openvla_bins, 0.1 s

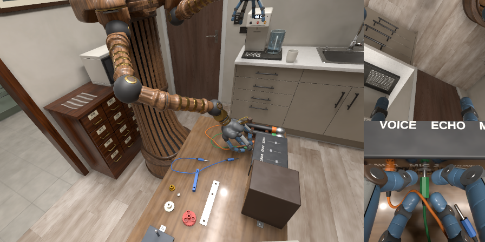R 345 137 891, 65 72 25, -74 67 0, 33, tips 0 -27 179, 28 0 179, 0 25 179, -24 -1 178. L 469 -733 1181, 10 77 63, -63 54 -56, 195, tips 0 110 179, 110 0 179, 0 -110 179, -110 0 179. Base. Camera 754, -10 -77 -63

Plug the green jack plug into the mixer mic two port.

125 128 130 128 129 127 43 128 128 128 128 128 128 128 128 128 128 128 128 128 128 128 128 128 128 255 128 128 128 128 128 128 128 128 128 128 128 128 128 128 128
